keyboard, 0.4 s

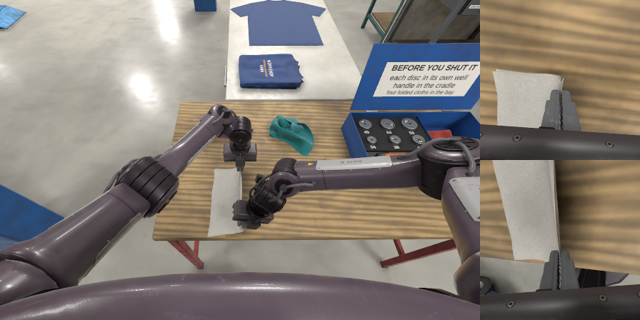R 5 704 227, -33 94 -1, 94 33 0, 2. L 0 705 435, 0 100 -1, 100 0 1, 2. Base. Head 0 56. Camera 748, 0 83 55, 100 0 0

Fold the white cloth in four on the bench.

R> d24 f20 s5 j1 L> d25 f21 s5
